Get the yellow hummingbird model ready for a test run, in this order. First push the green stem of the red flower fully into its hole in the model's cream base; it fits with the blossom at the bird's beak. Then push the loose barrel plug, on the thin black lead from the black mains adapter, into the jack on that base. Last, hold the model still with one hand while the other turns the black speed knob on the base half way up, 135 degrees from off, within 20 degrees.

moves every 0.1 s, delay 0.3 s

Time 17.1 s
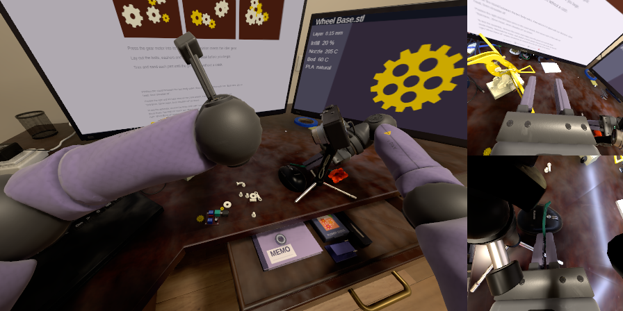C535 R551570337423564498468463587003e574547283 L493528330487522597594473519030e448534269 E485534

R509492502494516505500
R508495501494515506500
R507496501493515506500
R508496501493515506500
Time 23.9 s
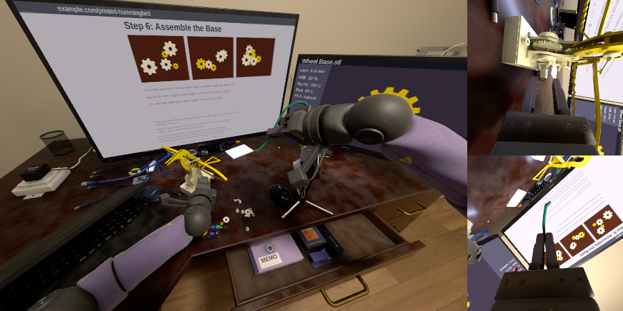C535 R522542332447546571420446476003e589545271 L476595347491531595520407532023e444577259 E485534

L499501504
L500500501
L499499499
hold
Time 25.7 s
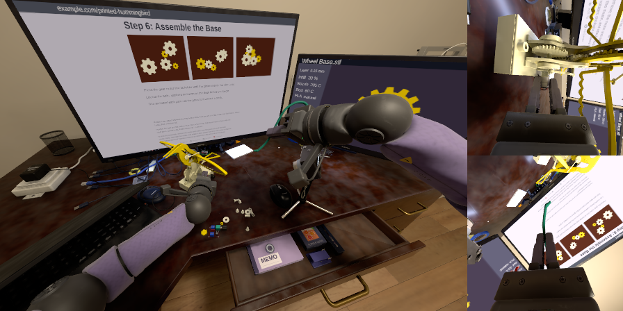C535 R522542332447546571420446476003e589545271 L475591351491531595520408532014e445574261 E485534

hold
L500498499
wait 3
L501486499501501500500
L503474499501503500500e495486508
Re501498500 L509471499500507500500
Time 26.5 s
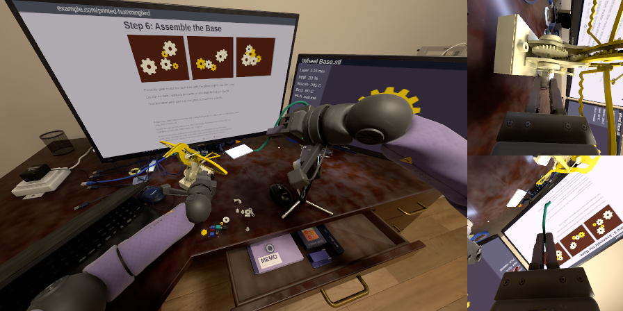C535 R522542332447546571420446476003e589545270 L475591351491531595520408532014e445574261 E485534

L516474499500512500500
L520483500501515500500
L521492500501516500500
L521496500500517500500
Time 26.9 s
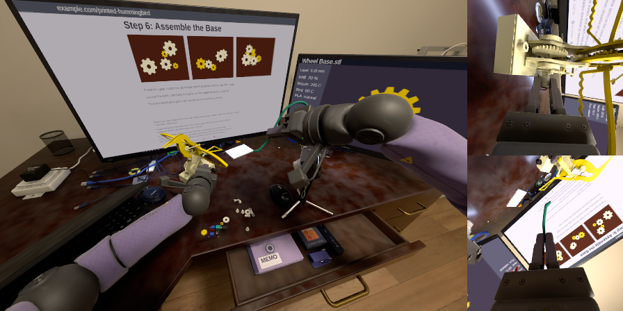C535 R522542332447546571420446476003e590543270 L479582351498531595523407530014e442568264 E485534

L521498499500518500500
L522501499500518500500
L522503499500517499500
L521506498500517499500
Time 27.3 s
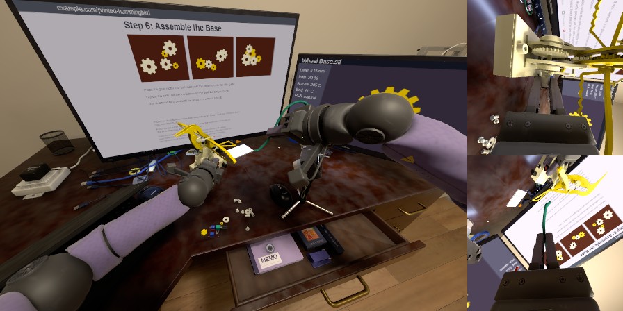C535 R522542332447546571420446476003e589543270 L488578352522531593529407524014e441564265 E485534

L520511498500516500500
L518517498500514500500
L515522498500512500500
L509523497501509500500
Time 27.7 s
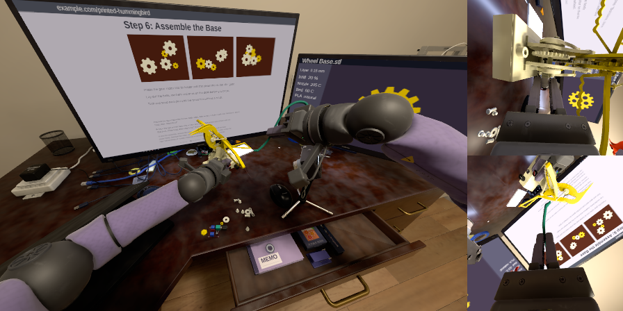C535 R522542332447546571420446476003e590543270 L498581352545530584534407516014e444559268 E485534

L504520497501505500500
L502516496500502500500
L501510496
L500507497
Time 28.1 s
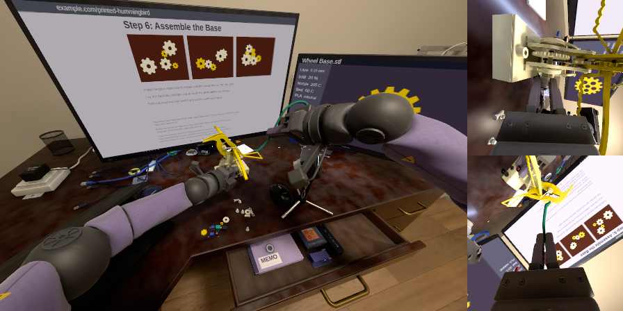C535 R522542332447546571420446476003e589543270 L504591353559530575535407509014e450559270 E485534

L500506497
L499503496
L499500496500500500510
hold
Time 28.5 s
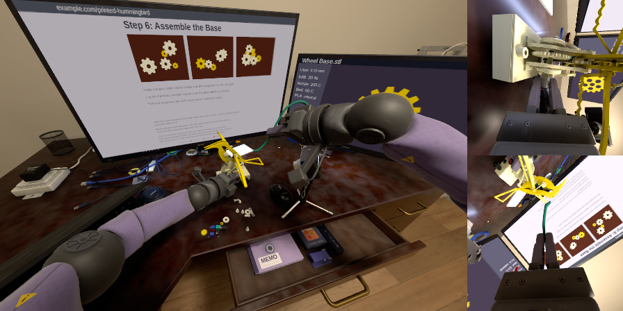C535 R522542332447546571420446476003e589543270 L504596353559530575536407509014e453561270 E485534

hold
hold
hold
hold
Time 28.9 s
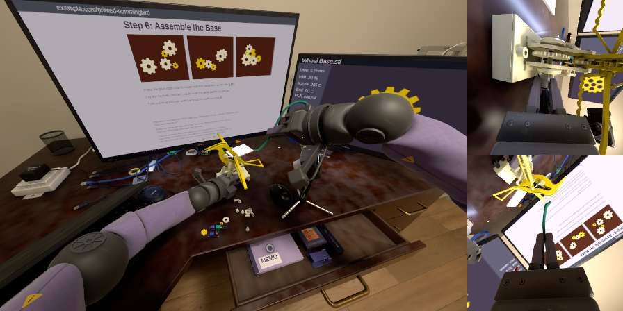C535 R522542332447546571420446476003e589543270 L504597353559530575536407509024e453561270 E485534

hold
hold
L500499495
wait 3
L494496489498500501500
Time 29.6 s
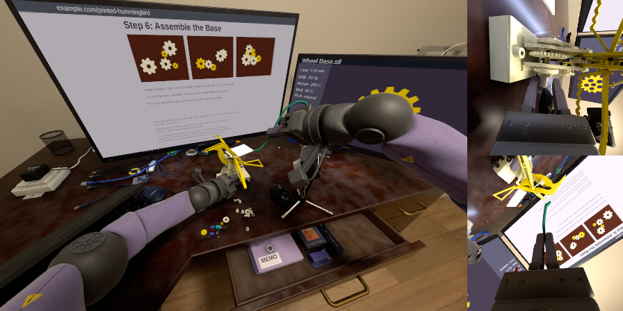C535 R522542332447546571420446476003e589544270 L505597352559530575536407509024e453561269 E485534

R497501499501499499500 L489493481495500503500
R487508502506493491500 L488494481493496506500
R477515505511487482500 L490497483490492508500
R472518506513485479500 L491499486488487509500
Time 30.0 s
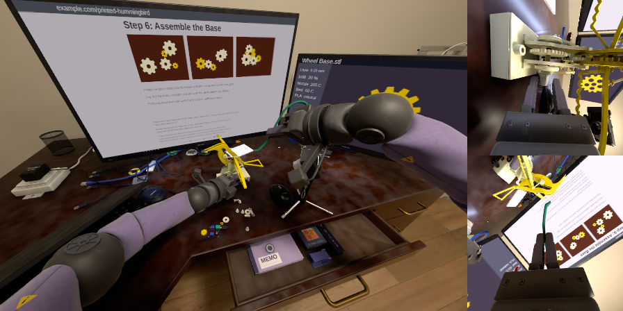C535 R522542332447546571420446476003e589544270 L503596350559533574537408511024e446560268 E485534

R471518506514485478500 L491501488487483509500
R471519506515486478500 L491501488491479506500
R471519506514486478500 L491500488497476504500
R471520505514487478500 L492498490505475501500
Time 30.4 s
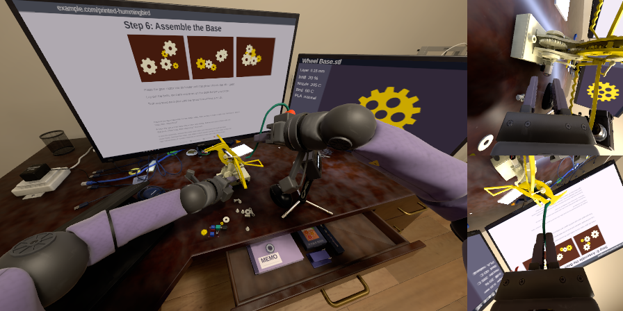C535 R512549335446549569416473453003e582548278 L499595344542551575544416532024e442557268 E485534

R472520505514488477500 L494497491511476500500
R474520505514490476500 L496498492515478500500
R474520505513491476500 L498497493518480501500
R475521504512492475500 L498497493519481502500
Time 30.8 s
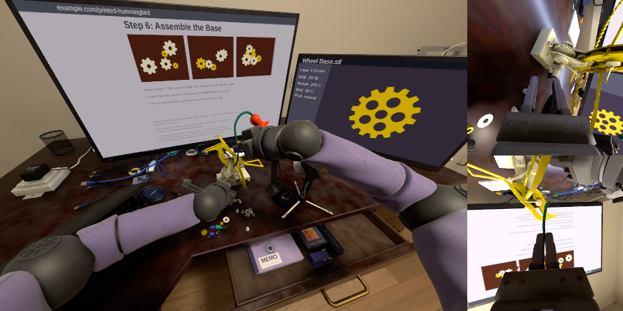C535 R499558338449551569425513435003e571551286 L495595340512552585533418546024e445563267 E485534

R477521503512493474500 L498497493518483503500
R479521504511494474500e469498510 L499497495511490502500
R480521505510495473500 L500498498504497501500
R481523507508495472500
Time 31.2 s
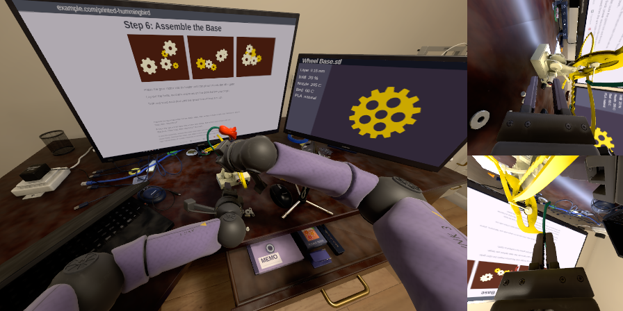C535 R488568341460555573447551432003e558552291 L494594337483528595523408531024e455571265 E485534

R483525510506496472500
R486525512504497474500
R489523513502497477500
R493520511501498481500
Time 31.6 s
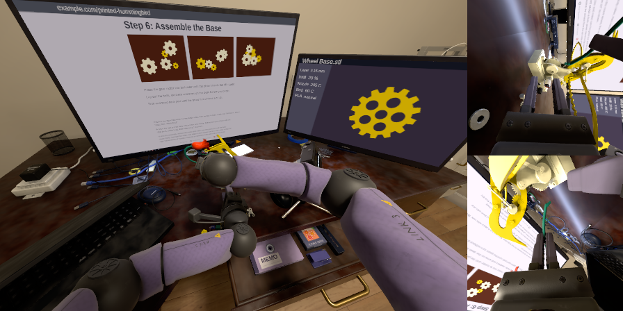C535 R480578344477558579480576438003e543552294 L494594337477521595523406526024e457572265 E485534

R496515509500499486500e474499496
R499508504500500493500e484498498
R500501500500500498500
hold
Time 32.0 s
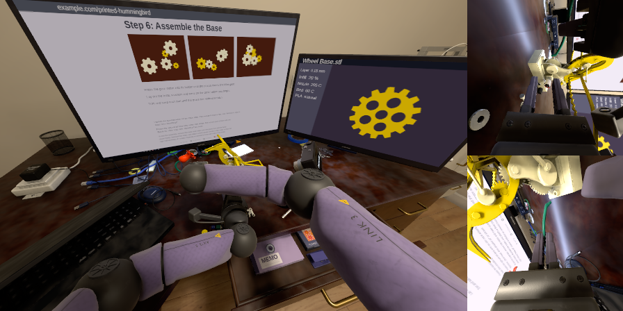C535 R475588350494560580508580441003e530551293 L494594337477521595523406526024e457572265 E485534

hold
hold
hold
hold
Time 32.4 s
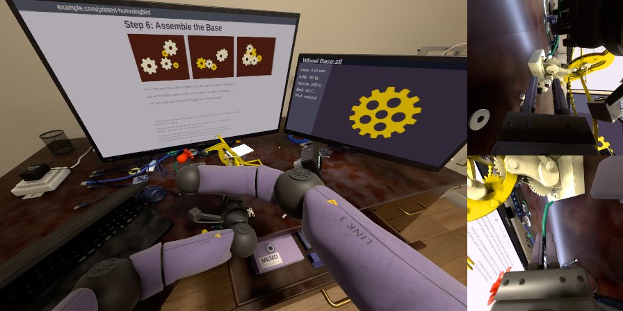C535 R475589351496560580511580441004e529551293 L494594337478521595523406526024e457572265 E485534

R501499498 L500499500
hold
R501499498
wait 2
R495486499499500500500 L502499502499507501500
R489474499498501500500 L505500506498514501500
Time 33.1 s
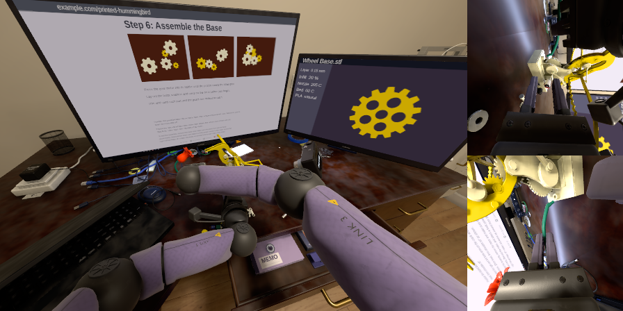C535 R475589351496560580511580441004e529551293 L494594337478521595523406526024e457571265 E485534

R486470499498502500500 L505500507498517501500
R487471499 L505500506499517501500e486489503
R493482498 L506500506499517501500e488489503
R499493498500500500500 L507500507498517501500
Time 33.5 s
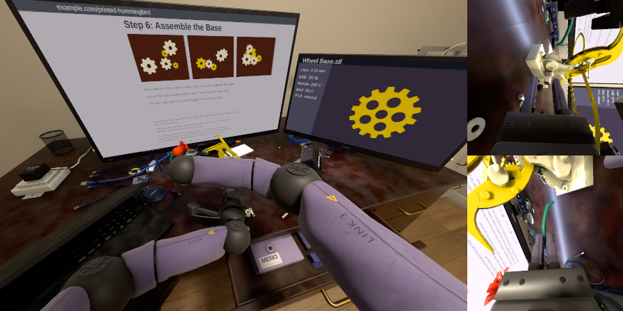C535 R471580351497562579510578439004e525546293 L496594340494523597529407524024e453570265 E485534

L508501509498517502500
L509502510498516502500
L509502510498515501500
L509502510499513501500
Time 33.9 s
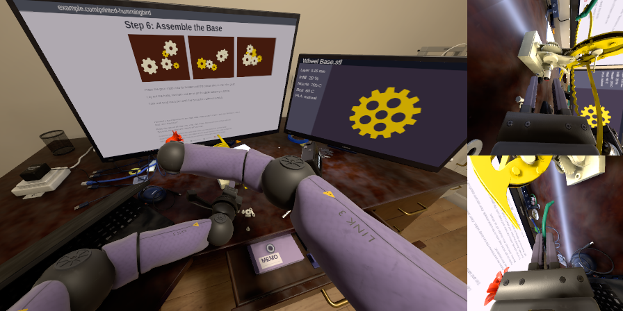C535 R469576351498562578510578438004e523544292 L500595344518526595536408518024e448566266 E485534

L507502511499507501500
L505503510
L504502507500501500500
L503501504
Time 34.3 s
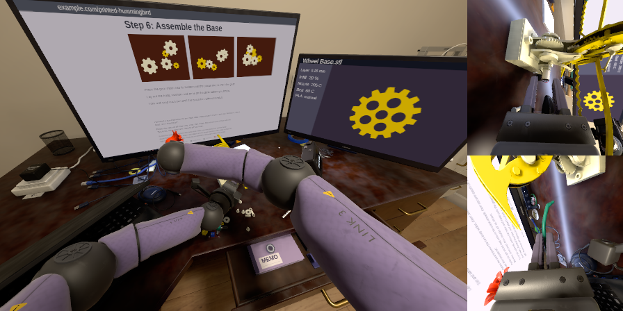C535 R469576351498562578510578438004e523544292 L503596349534528590540409513024e451564268 E485534

hold
L500499499
L500498498500499500476
L500498498
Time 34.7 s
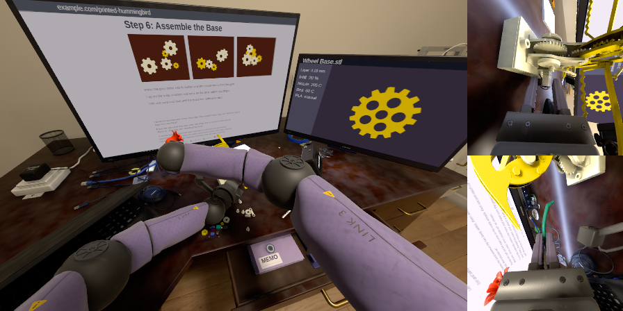C535 R469576351498562578510578438004e522544292 L504598352535528589541410513024e455564268 E485534

hold
L499500498500500500500
L499500498500501500500
L500499495499504500500
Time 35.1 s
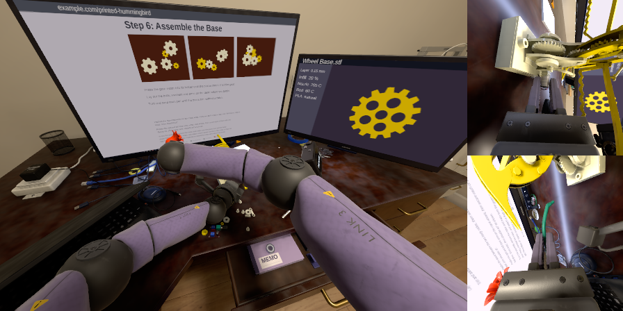C535 R469576351498562578510578438004e522544292 L505597352534528590540409513014e455564269 E485534

L502497491499507500500
L503497490498509500500
L503497491498510500500
L503498491499510500500
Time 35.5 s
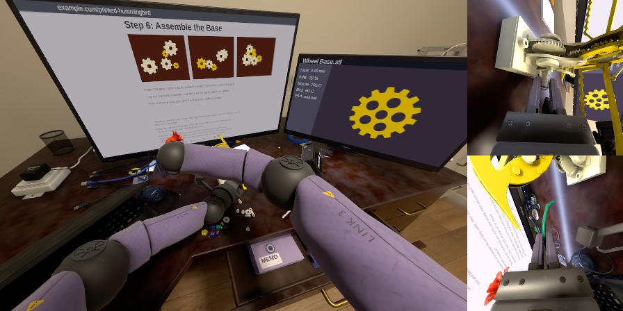C535 R469576351498562578510578438004e522544292 L505597351540529587541409511014e452564268 E485534

L503498492499509500500
L502499494499506500500
L501501497
L500501498
